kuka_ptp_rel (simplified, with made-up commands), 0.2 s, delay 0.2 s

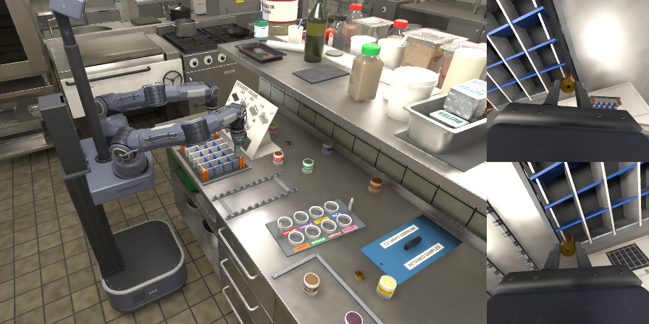R joints 37 58 59 81 -69 79 -131, 550 -258 98, 0 1 -100, 28 96 1, 29. L joints -56 87 -82 73 65 78 143, 547 13 99, 0 0 -100, 40 92 0, 29. Torso joints 579. Base. Camera -63 -1446 1009, 39 71 -59, 88 -48 0

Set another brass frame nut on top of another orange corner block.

R: PTP_REL {A1 -0.94, A2 0.70, A3 -0.76, A4 -1.60, A5 -0.62, A6 0.08, A7 -0.49}
R: GRIP(19.6)
L: PTP_REL {A1 1.13, A2 0.46, A3 0.32, A4 -2.18, A5 -0.02, A6 0.10, A7 1.08}
L: GRIP(20.9)
